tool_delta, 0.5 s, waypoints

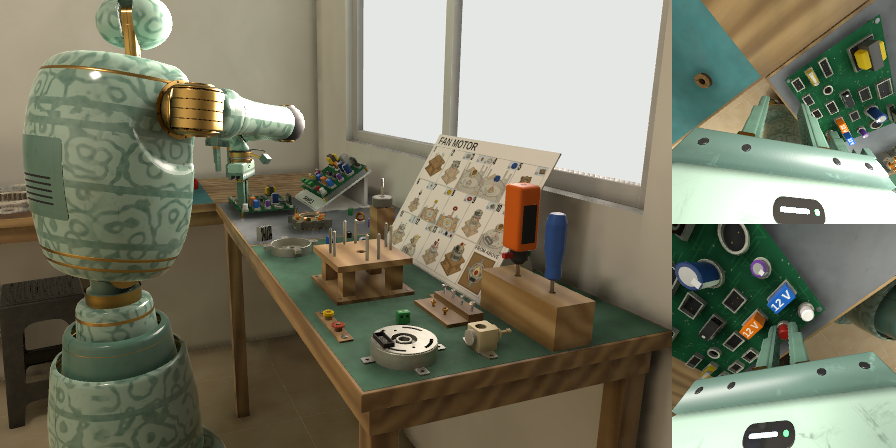R -286 347 1704, 0 100 1, -17 0 -99, 13. L -368 269 1861, -1 100 1, 88 1 -47, 41. Base. Camera 389, 0 24 97, 100 1 0

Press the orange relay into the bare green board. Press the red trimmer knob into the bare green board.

R500501514499500500487 L501500501500500500500 B500500500
